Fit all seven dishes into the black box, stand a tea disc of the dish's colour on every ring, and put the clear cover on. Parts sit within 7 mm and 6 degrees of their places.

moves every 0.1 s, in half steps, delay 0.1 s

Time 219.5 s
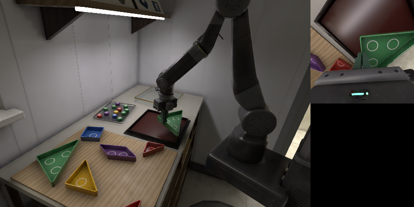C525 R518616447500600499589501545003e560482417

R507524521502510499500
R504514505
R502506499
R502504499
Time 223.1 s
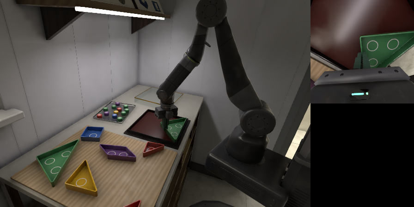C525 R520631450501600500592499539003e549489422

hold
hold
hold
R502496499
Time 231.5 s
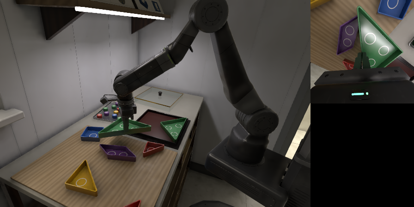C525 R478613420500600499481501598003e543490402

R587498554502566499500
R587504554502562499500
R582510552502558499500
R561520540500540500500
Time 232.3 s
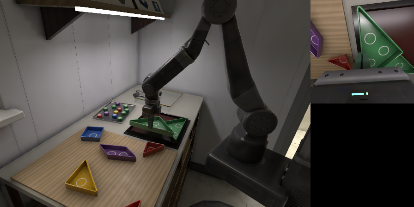C525 R501620435500600500538500592003e549486411

hold
R502498499
hold
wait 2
R503500501
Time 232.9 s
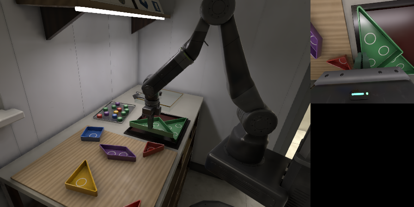C525 R500621435500600500538500593003e549487411

R503504501502500499500
R503506501
R504508499
R504508501502500499500
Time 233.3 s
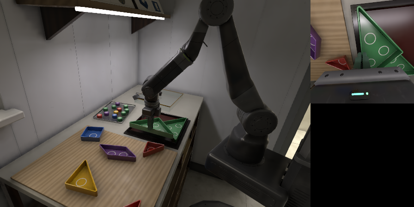C525 R500622435500600500538500593003e548488411

R504508501
R504508501
R504508501
R504506499
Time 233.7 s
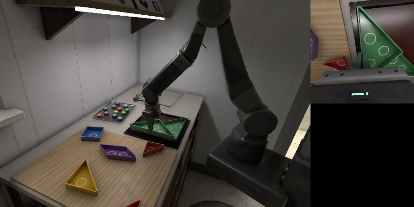C525 R501625435500600501538499593003e546489411

R506506498502500499500
R505506496
R505508496
R506508498
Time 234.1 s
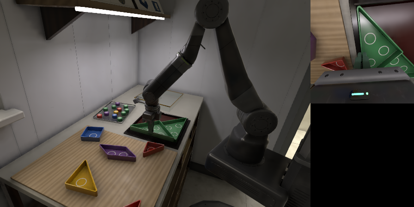C525 R501627435501600501538499593003e544490411

R504508501
R504504501
R502500499
hold
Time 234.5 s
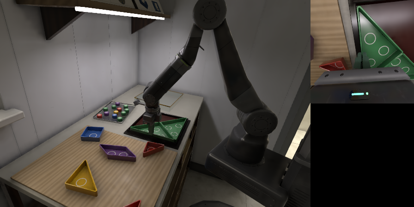C525 R502629434501600501538499593003e543491411

hold
hold
R504498501500500500513
hold
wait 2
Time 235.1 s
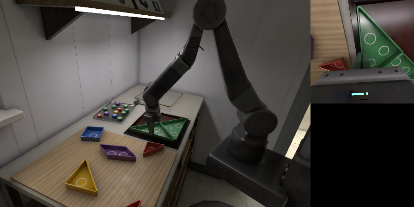C525 R502629434501600501538499593003e543491411

hold
hold
hold
hold
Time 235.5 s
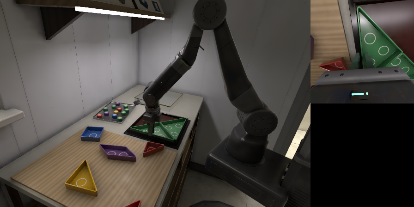C525 R502629435501600501538499593016e543491411

R502488499
R502466499
R504444488500496500500
R508432468498488501500
R512444443498482501500
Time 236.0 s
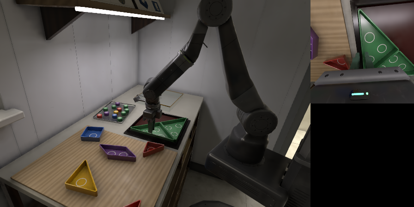C525 R502622434501600501537499593016e548487409

R515474421498480501500
R512504426498484501500
R508522451498490501500
R505526477
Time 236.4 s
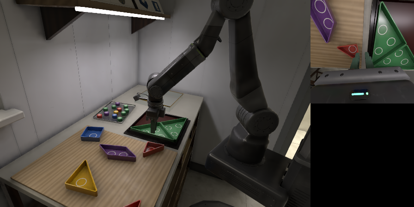C525 R505616418500600500523500597016e556483401

R504520492500498500500
R502512499
R503506501
R503502501
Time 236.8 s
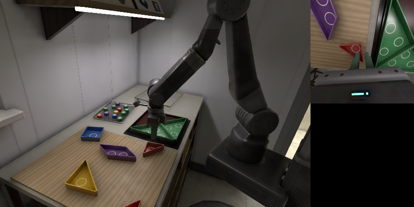C525 R505620416500600500522500598016e553484400

hold
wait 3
R501500502
hold
hold
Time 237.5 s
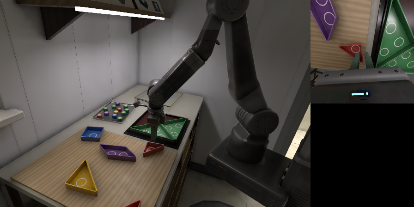C525 R505621416500600500522500598016e553484400

hold
R500522500
R497544499
R497546499
R500534500
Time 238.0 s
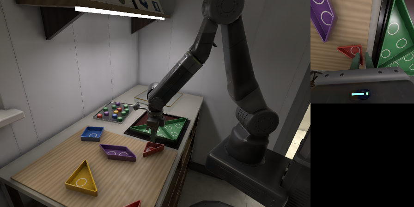C525 R504627416500600500522500598016e546488400

R502518499
hold
hold
R503500501
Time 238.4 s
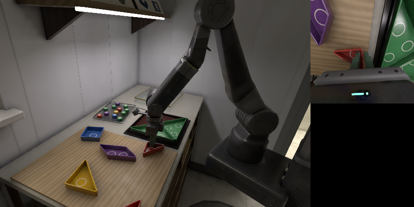C525 R504630416500600500522500598016e544490400

R503500501500500500484
hold
hold
hold
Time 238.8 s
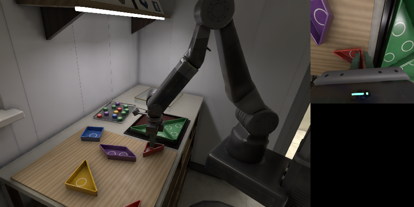C525 R504631416500600500522500598011e544490400

hold
hold
R503494501
R503470501
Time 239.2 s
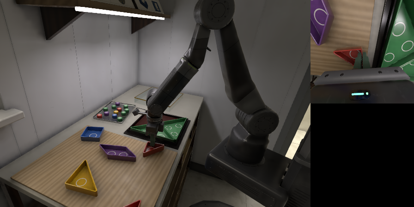C525 R504630416500600500522500598003e544489400

R503446503498496501500
R512432521498476501500
R521434543500452500500
R527454560500438500500
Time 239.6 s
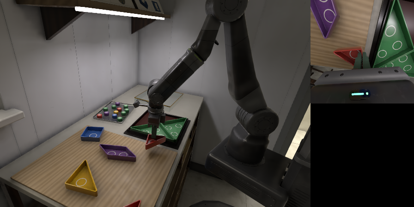C525 R506617421500600500503500600003e556483403

R532478567500432500500
R531492570500430500500
R533496569502430499500
R533498571503430501500
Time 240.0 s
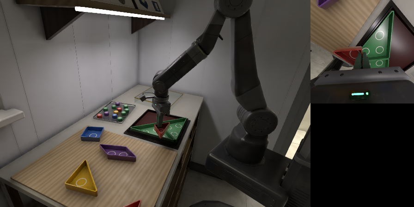C525 R512615434500600499459501591003e560481408

R533498571501430502500
R533498569500430500500
R533500569502428499500
R533500569502428499500
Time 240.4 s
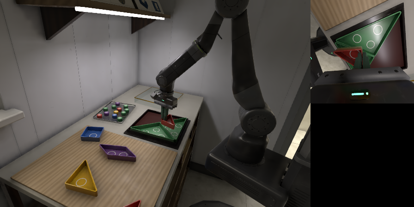C525 R519615451500600499415500552003e562481418

R533498569500430500500
R533498569500430500500
R533502569502430499500
R533506569502430499500
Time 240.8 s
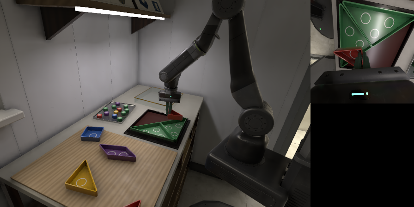C525 R525615465500600499400500508003e563482424

R532510567500432500500
R527522554500448500500
R518530538503468501500
R510524518502484499500
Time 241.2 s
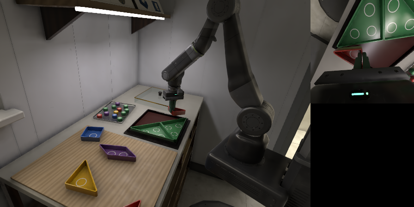C525 R531620479500600500407500463003e562486435

R504514505
R501506497
R501502497
R501500497
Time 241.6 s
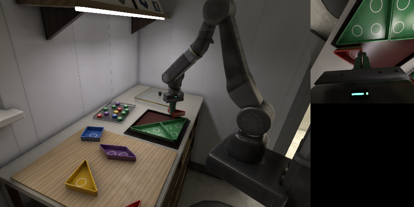C525 R532622480500600500408500461003e560487436

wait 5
R501498497
hold
hold
hold
R501500497
R503504497
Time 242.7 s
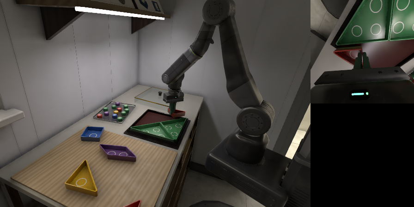C525 R531622479500600500408500461003e560487436

R503508497
R501510497
R501510497
R502510499
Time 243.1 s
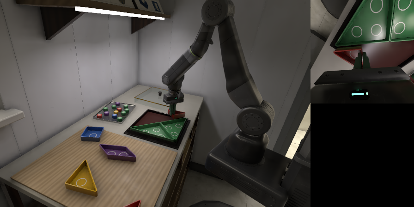C525 R532624479500600500408500461003e559488437

R502508499
R502508499502498499500
R502508499
R504508499
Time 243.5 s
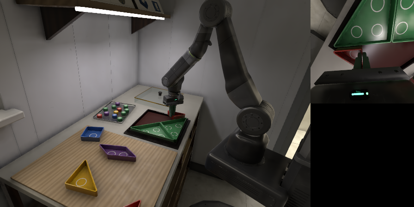C525 R532627479501600500408501461003e557489438

R506508498
R508506499
R508506499
R508508497
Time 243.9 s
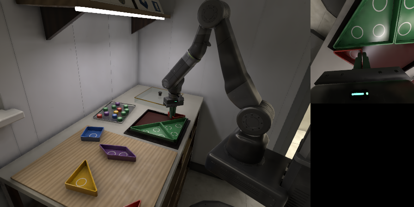C525 R532628479501600500408501460003e556490439

R506508498
R504508499
R502506499
hold
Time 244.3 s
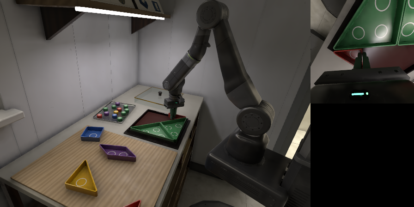C525 R533631479501600500408501460003e555491440

hold
R502500499500500500513
hold
hold
hold
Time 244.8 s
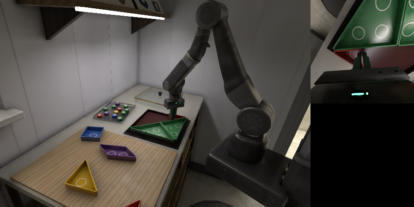C525 R533631479501600500408501460016e555491440

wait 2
R501484497
R501458497501502502500
R483434493501514502500
R452424483500532500500
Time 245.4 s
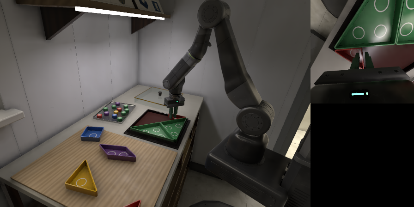C525 R533625479500600501407500462016e560487436

R418438471499548498500
R395466465500560500500
R382488461500566500500
R382498459500568500500
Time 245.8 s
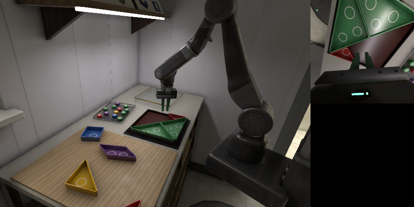C525 R514614472501600501400501500016e555487428

R382500461501568502500
R382500461501568502500
R382498461499568503500
R382498461499568503500
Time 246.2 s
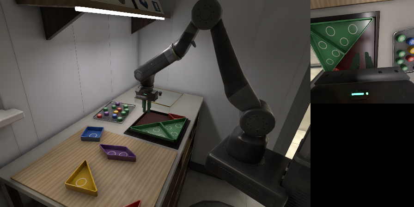C525 R487614463501600501413501549016e541494424

R384498460501568502500
R384500458500566500500
R382500461499566503500
R383498462499568503500
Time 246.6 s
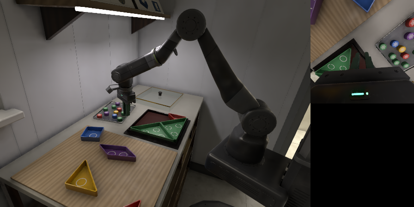C525 R461614454501600500448501585016e528505419

R385500462501566502500
R387504461501560502500
R407512469499546503500
R438524481499528503500
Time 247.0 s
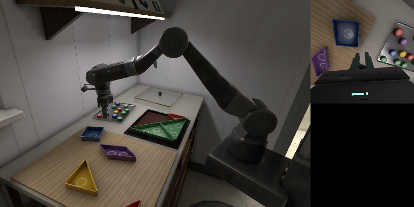C525 R436615445501600500492500600016e514521416

R469524490501512502500
R490516495501504502500
R500508500
R503506501
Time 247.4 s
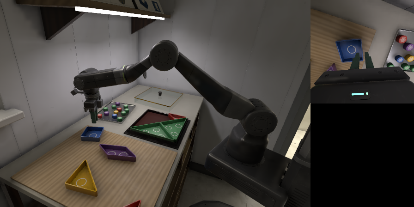C525 R429620443500600500501500600016e511527415

hold
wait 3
R504498501
hold
hold
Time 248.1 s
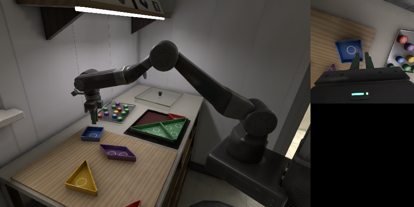C525 R429621443500600500501500600016e511527415

R503496501
hold
R503498501
R502502499
R502522499
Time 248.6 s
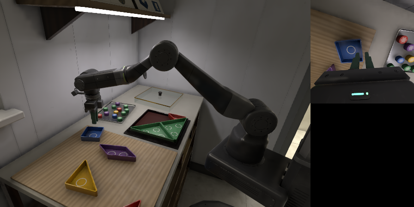C525 R429621443500600500501500600016e511527415

R501542497
R502544499
R502532499
R502516499
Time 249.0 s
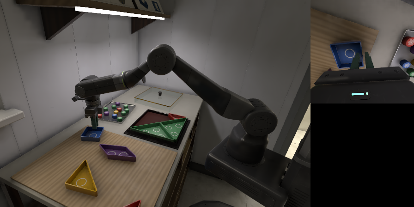C525 R429630443500600500501500600016e508531415

hold
hold
R503498501500500500484
hold
hold
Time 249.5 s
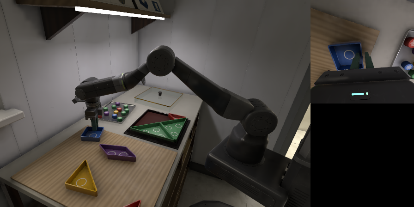C525 R429631443500600500501500600016e508532415

hold
hold
hold
R504492499
